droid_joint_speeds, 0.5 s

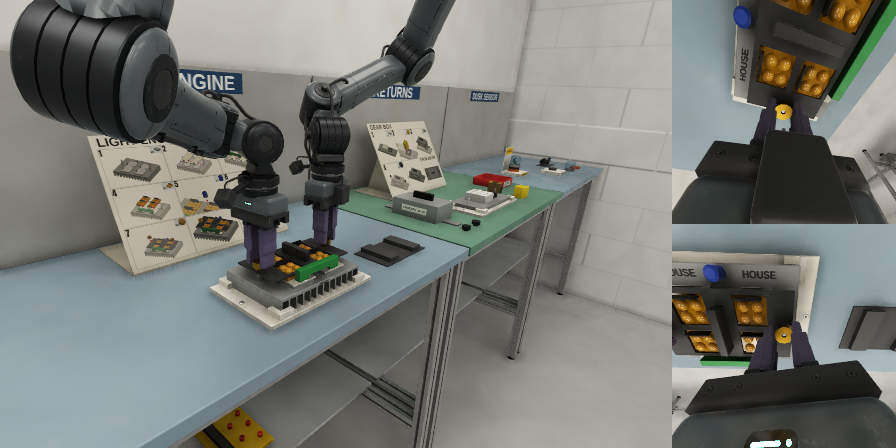R joints 38 28 -98 101 -61 -51 -39, 213 -89 87, 0 0 -100, 21 -98 0, 23. L joints -2 23 -49 101 -60 -74 26, 211 80 86, 0 -1 -100, -99 -11 0, 23. Torso joints 744. Base. Camera -316 488 381, 62 -72 -32, -74 -67 5

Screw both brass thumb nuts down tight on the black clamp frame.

[-0.48, 0.04, 0.63, -0.03, -0.15, -0.27, 1.82, 1.00, 0.61, 0.14, -0.74, -0.04, -0.22, 0.35, -1.39, 1.00, 0.000, 0.000, 0.000, 0.000]
